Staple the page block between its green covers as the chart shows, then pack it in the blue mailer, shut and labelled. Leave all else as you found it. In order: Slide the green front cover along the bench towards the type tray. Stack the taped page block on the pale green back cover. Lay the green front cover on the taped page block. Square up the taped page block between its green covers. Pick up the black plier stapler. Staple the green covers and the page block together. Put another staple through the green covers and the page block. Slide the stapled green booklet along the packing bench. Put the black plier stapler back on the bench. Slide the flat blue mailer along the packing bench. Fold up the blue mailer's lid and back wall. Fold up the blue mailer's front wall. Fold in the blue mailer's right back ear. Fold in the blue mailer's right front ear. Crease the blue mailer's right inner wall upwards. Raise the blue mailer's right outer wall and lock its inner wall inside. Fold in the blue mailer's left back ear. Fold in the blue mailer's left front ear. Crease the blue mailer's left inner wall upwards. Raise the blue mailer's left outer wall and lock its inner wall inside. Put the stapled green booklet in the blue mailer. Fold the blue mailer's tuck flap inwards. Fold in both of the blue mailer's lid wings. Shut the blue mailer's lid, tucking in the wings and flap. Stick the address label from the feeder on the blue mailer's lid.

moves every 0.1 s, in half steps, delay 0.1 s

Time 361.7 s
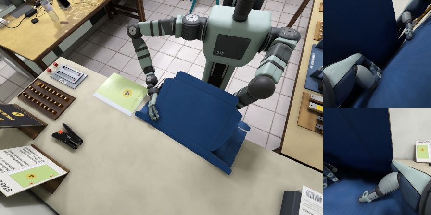C561 R486694348558550436448462424081t518491604i518589604m503593605r490596600e453640447 L516701338442570458556572541000t517463567i514460605m505464563r491466556e586635342

R505510505511500495500t490498499m500493501r499483505
R502502502518500490500t489498498m500492501r499482505 Lt501501501
R500494500520500487500t490498498r499481505
R500490498520500485500t496499499m500493501r499481504
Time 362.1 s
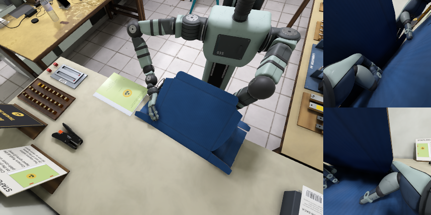C561 R486693348559551438447466422081t511490603i518589604m503591605r490594601e454639449 L516701338442570458556572541000t518463567i514460605m505464563r491466556e586635342

R499488496520500485500t503500501r499482504
R497488492522500487500t505501501r500483503
R495486489522500487500m500501500 Lt501500500
R494486487520500487500m500504500
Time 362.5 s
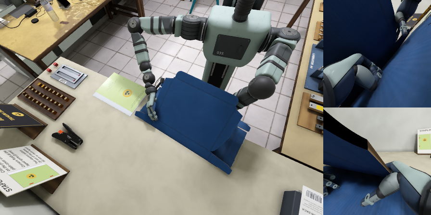C561 R485690347564553444444482419081t510489603i518589604m503584606r489588603e454638454 L516701338442570458556572541000t518463568i514460605m505464563r491466556e586635342

R492488483522500485500t502500500m500505499
R491490480524500485500r500491501
R487488478525500483500r500494501
R487488478525500483500m500501500r500496501
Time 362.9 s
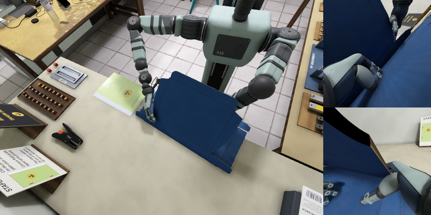C561 R483687344569554452443499418081t513490603i518589604m503589605r489582604e454635452 L516701338442570458556572541000t518463568i514460605m505464563r491466556e586635342

R487492478524500485500r500499500
R487496478522500487500t499500500r500501500e494486469
R487496480520500487500r499503500
R486496482520500487500r499504499 Lt500501500
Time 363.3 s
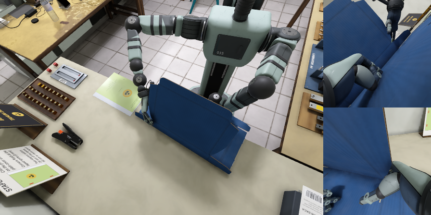C561 R480685339575554461445519419081t513490603i518589604m503590605r490581604e453632445 L516701338442570458556572541000t518463568i514460605m505464563r491466556e586635342

R471484494513500492500r499504499
R448472511r500504499
R432464523r500504499
R432466523500500500500r500503499
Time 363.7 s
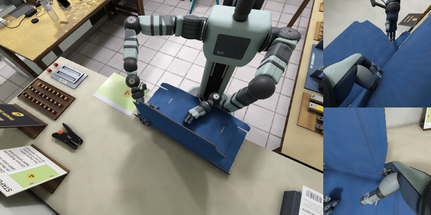C561 R473681339579552467446531421081t512490603i518589604m503590605r489587603e453629443 L516701338442570458556572541000t518463567i514460605m505464563r491466556e586635342

R432466521
R434466521
R458476514
R483490506
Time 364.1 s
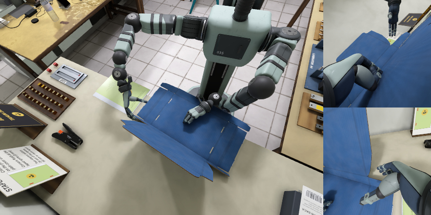C561 R458674344579552466446530421081t512490603i518589604m503590605r489590602e453629447 L516701338442570458556572541000t518463567i514460605m505464563r491466556e586635342

hold
hold
R501494506499492510500 L514496500e492500503
R500488514495482520500 L525470506498500498500t501501500e512492490
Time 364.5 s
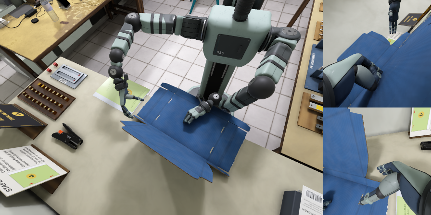C561 R456672345579552466446530421081t512489603i518589604m503590605r489590602e453629447 L516701338442570458556572541000t518463567i514460605m505464563r491466556e586635342

R501482518493480521500 L527452508e566526461
R503482521495482520500 L529442506t500499500i500502499e594546449
R505484519495484520500 L528450504i499496502e580538463
R501484518495482522500 L516470504498500502500i499494503e538518485
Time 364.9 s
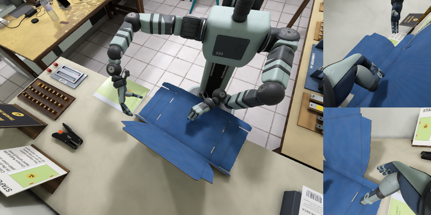C561 R455670348574562474453520414081t512489603i518589604m503590605r489590602e454628449 L521692339443571458557571541000t518464568i516470600m505464563r491466556e597638336

R499484520495480523500 L504490503i499494503
R499482522492478525500
R501484522492478525500 Li499498501
R503482523494478525500 L504500501500500502500
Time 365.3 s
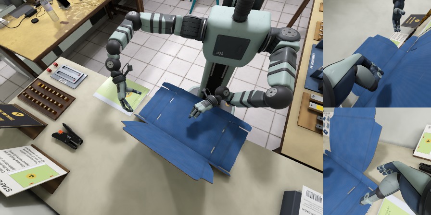C561 R455667353566573481463508407081t512489603i518589604m503590605r489590602e454628451 L522689339443570457557571541000t518463568i516462604m505464563r491466556e602640334

R507484523494478525500 Li499498501
R518492527490484527500 L504500503
R532502533486488528500
R539506538486490530500
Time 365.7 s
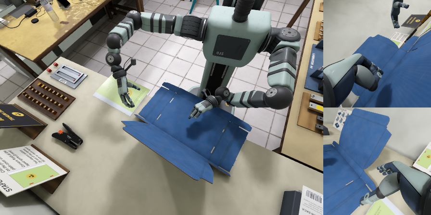C561 R456665358553584485477497403081t512489603i518589604m503590605r489590602e454630454 L522689338442569457556572541000t518463568i515460604m505464563r491466556e602640334

R539506536486490530500
R540506534486492528500
R540506534486492528500
R539506536486490530500
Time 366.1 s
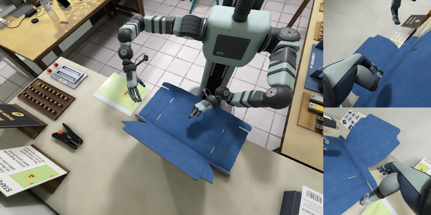C561 R463667365534591478485482403081t512489603i518589604m503590605r489590602e458641464 L522689339442570457556572541000t518463568i515461604m505464563r491466556e602640334

R539506536486490530500
R539508536486490528500
R536508533486492524500
R524504519492496515500
